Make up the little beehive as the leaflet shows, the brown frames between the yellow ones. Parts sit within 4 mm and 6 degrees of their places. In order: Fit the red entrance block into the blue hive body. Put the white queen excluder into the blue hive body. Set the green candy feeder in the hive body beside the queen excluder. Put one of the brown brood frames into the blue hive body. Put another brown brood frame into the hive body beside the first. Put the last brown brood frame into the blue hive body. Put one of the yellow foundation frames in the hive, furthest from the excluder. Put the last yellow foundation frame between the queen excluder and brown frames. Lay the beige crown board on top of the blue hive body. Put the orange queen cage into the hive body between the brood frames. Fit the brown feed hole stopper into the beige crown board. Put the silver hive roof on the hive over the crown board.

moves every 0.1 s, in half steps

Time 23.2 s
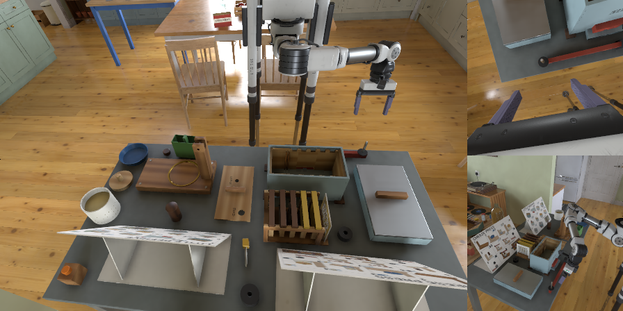C548 R620669447496597475401500512098e538598434

R451500424496500500470
R439500403494500500500
R439500405494498500460
R442498406494500502461
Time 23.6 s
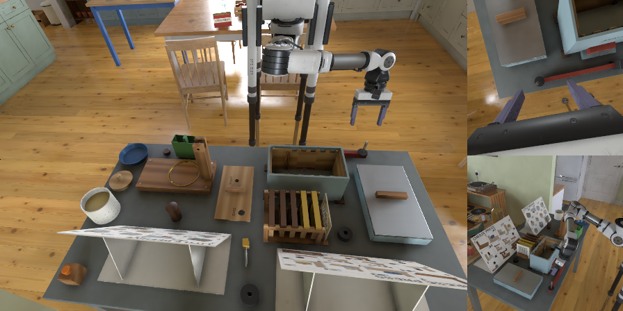C548 R609669430497596472401500512078e523599437

R440498407494500502467
R440498407494500500500
R440500407494500500488
R440500407492500501500
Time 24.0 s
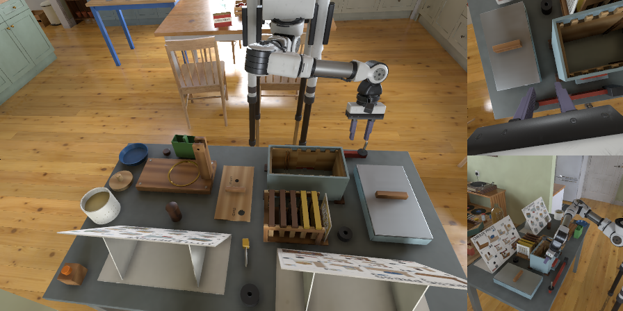C548 R597669411496595468401500512037e511600441

R440500407492498501492
R442500406494498500500
R442500406494500500493
R442502406492500501500
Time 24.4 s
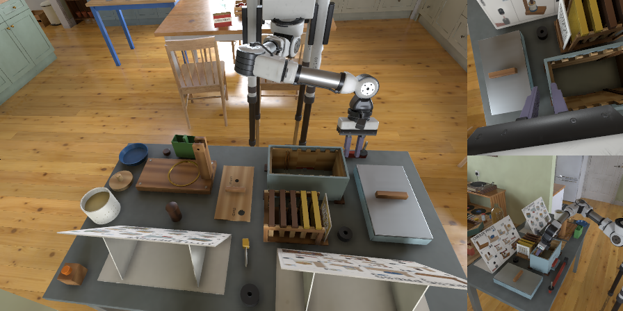C548 R584669391496593464401500511022e503602444

R440506407492500501500
R440510407494500500500
R441512409494500500500
R443516408494500500500
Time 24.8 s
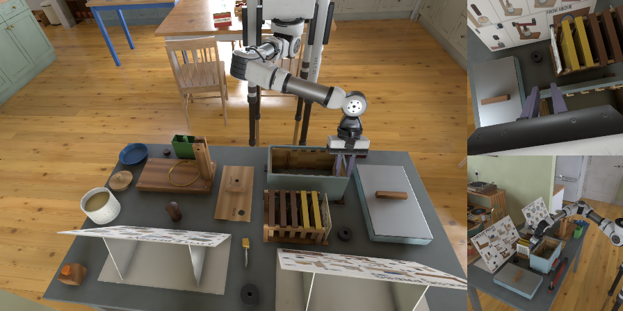C548 R571671372495591460401500511022e499606445

R443518408494500500500
R443520408494498500500
R447520415492498501500
R467514446
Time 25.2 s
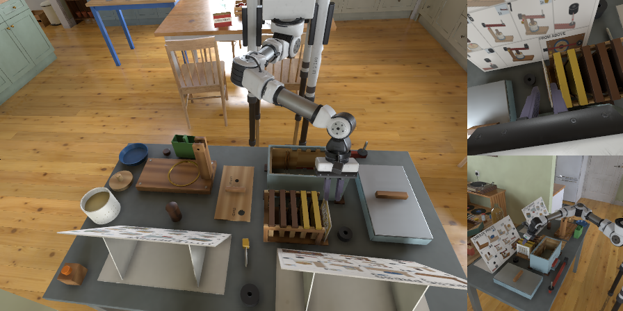C548 R559675353495590456400500510022e500611444

R489504481
hold
hold
R507526502499502498500
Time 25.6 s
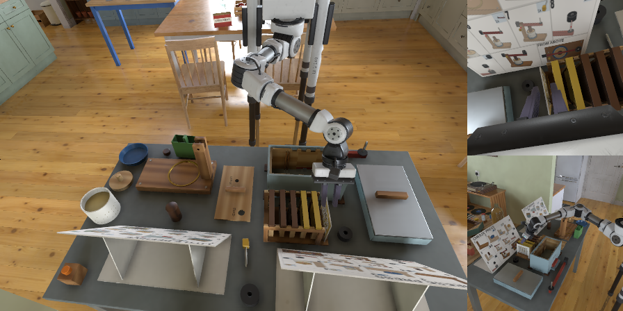C548 R557676351495589455400500510022e500612443

R511552502500502496500
R510558503
R503546501
R501526502
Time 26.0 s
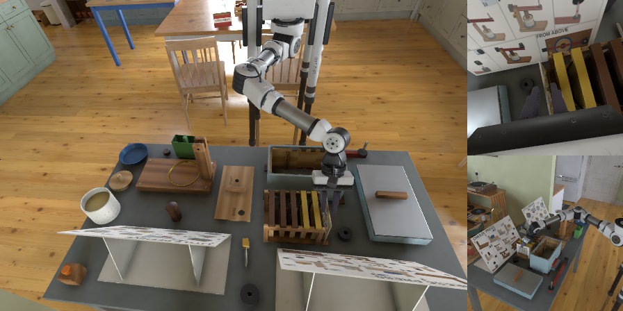C548 R559686351497589455401502511022e500617442

hold
hold
R500500500500500500478
hold
hold
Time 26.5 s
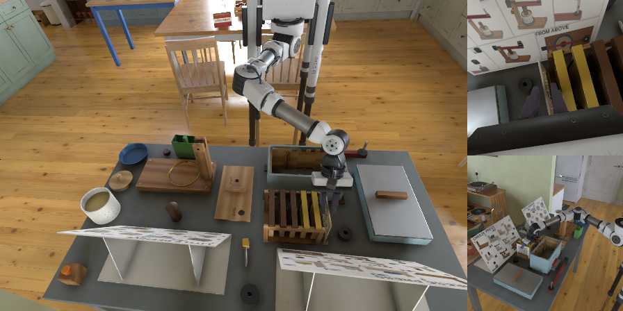C548 R559687351497589455401502511020e500618442

hold
hold
hold
hold
hold
